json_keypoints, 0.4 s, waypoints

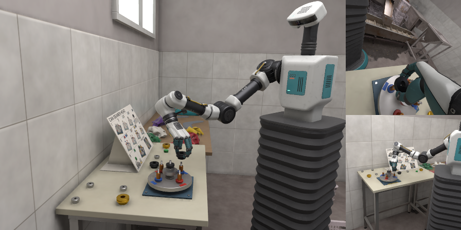R 547 -241 989, 0 0 -100, -1 100 0, 40, tips 15 20 124, 24 74 125, 7 75 126, -10 43 56, -22 42 51. Base. Camera 1269 578 1379, -62 -76 -20, -78 63 2
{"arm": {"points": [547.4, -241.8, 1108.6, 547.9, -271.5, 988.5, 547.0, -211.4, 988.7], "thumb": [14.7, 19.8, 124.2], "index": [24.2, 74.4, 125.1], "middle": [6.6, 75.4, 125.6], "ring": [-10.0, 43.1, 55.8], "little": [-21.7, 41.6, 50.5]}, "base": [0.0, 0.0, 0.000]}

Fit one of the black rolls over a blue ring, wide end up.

{"arm": {"points": [548.7, -240.9, 1106.5, 549.6, -263.0, 986.4, 548.7, -217.9, 986.6], "thumb": [15.5, 30.2, 122.7], "index": [23.6, 69.6, 124.4], "middle": [6.5, 69.2, 124.2], "ring": [-10.2, 43.4, 55.7], "little": [-21.0, 40.8, 51.1]}}
